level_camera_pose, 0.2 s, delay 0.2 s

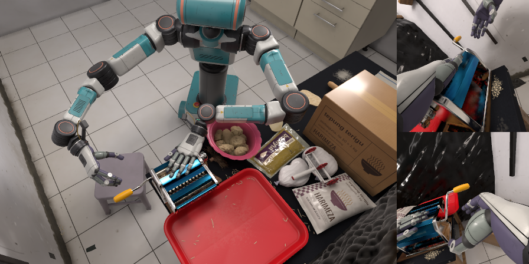R -273 837 413, 84 54 5, 10 -6 -99, 77, tips 15 1 122, 21 93 122, 4 93 123, -13 93 119, -28 86 105. L -61 915 466, -19 88 -43, 43 47 77, 26, tips 55 -104 74, 27 -140 92, 4 -150 97, -18 -142 93, -39 -120 81. Camera 976, 0 83 56, 100 0 0
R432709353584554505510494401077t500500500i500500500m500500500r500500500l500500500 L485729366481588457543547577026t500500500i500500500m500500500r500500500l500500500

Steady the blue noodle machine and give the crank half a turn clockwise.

R434702346572570497516479404053t500513500i500490501m500488500r500488500l500495501 L485736367482593467544538581011m506528522r500501501l497515513
